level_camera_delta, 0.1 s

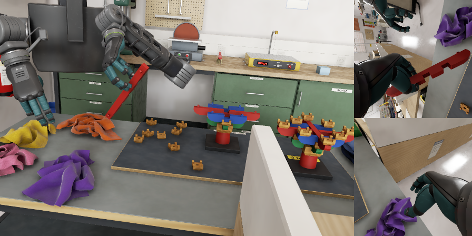R -323 285 766, 18 91 38, 42 28 -86, 56, tips 15 10 125, 24 81 125, 6 82 125, -10 40 66. L -125 226 906, 69 71 -14, 42 -23 88, 22, tips 15 -28 124, 24 -64 125, 7 -64 125, -10 -42 56. Base. Camera 549, 2 34 94, 100 -7 0

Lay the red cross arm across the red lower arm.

R519498511518499491490t501510499i500495499m500494499r500500499 L500500500500500500486t501488497i499506499m500504499r500500500 B500500500
